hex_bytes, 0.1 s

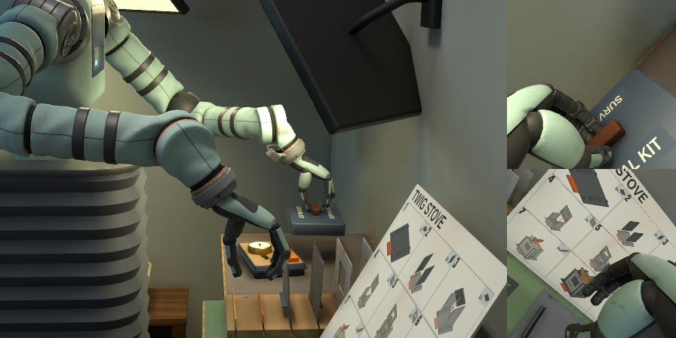R 3 381 1094, 0 100 0, 100 0 -3, 33, tips 12 17 104, 18 62 105, 3 62 105. L 135 461 1730, 0 100 0, -100 0 -4, 11, tips 13 -27 104, 18 -50 106, 3 -51 105. Camera 568, 0 21 98, 100 -1 0

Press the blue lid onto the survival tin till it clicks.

8008008008008008009768008008008008008008008008008A78FC80A7FD7F479DFFF800800800800800800800800800
